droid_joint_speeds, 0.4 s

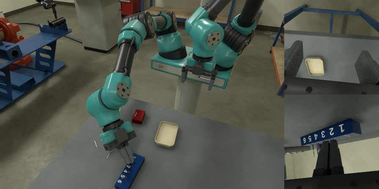R joints -14 73 40 26 44 -68, 879 52 44, 33 67 -67, -89 45 1, 1. L joints -21 25 122 -28 44 43, 511 142 138, 0 0 -100, 0 100 0, 94. Camera 1166 261 574, -69 -38 -62, -48 88 0

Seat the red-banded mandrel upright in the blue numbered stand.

[0.00, 0.00, 0.00, 0.00, 0.00, 0.00, 0.75, 0.00, 0.00, 0.00, 0.00, 0.00, 0.00, 0.00]
